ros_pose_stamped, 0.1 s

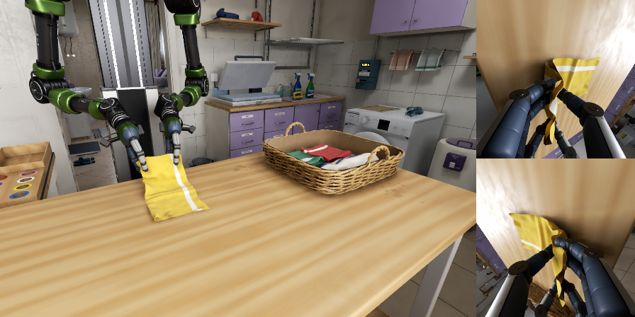R 421 -72 955, 51 19 -84, -85 0 -52, 0, tips 0 -5 147, 12 7 148, -12 6 148. L 421 30 956, 52 -16 -84, 85 0 52, 0, tips 0 6 147, 12 -5 148, -12 -5 147. Base. Camera 1187 -195 1263, -79 49 -36, 53 85 0
right_pose: {position: {x: 0.4210, y: -0.0722, z: 0.9554}, orientation: {x: -0.695, y: 0.661, z: -0.124, w: 0.256}}
right_gripper: {position: 0.0000}
right_thumb: {thumb_x: 0.0000, thumb_y: -0.0048, thumb_z: 0.1467}
right_index: {index_x: 0.0115, index_y: 0.0070, index_z: 0.1479}
right_middle: {middle_x: -0.0115, middle_y: 0.0058, middle_z: 0.1477}
left_pose: {position: {x: 0.4207, y: 0.0300, z: 0.9564}, orientation: {x: 0.694, y: 0.663, z: 0.138, w: 0.244}}
left_gripper: {position: 0.0000}
left_thumb: {thumb_x: 0.0000, thumb_y: 0.0057, thumb_z: 0.1467}
left_index: {index_x: 0.0115, index_y: -0.0055, index_z: 0.1482}
left_middle: {middle_x: -0.0115, middle_y: -0.0053, middle_z: 0.1475}
base: {forward: 0.0000, left: 0.0000, turn_left: 0.000}

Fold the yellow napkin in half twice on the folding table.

right_pose: {position: {x: 0.4109, y: -0.0719, z: 0.9450}, orientation: {x: -0.692, y: 0.655, z: -0.141, w: 0.269}}
right_gripper: {position: 0.0003}
right_thumb: {thumb_x: 0.0000, thumb_y: 0.0143, thumb_z: 0.1364}
right_index: {index_x: 0.0115, index_y: -0.0088, index_z: 0.1402}
right_middle: {middle_x: -0.0115, middle_y: -0.0093, middle_z: 0.1406}
left_pose: {position: {x: 0.4104, y: 0.0301, z: 0.9461}, orientation: {x: 0.691, y: 0.658, z: 0.151, w: 0.258}}
left_thumb: {thumb_x: 0.0000, thumb_y: -0.0133, thumb_z: 0.1370}
left_index: {index_x: 0.0115, index_y: 0.0112, index_z: 0.1403}
left_middle: {middle_x: -0.0115, middle_y: 0.0093, middle_z: 0.1407}
base: {forward: 0.0001, left: 0.0000, turn_left: 0.000}
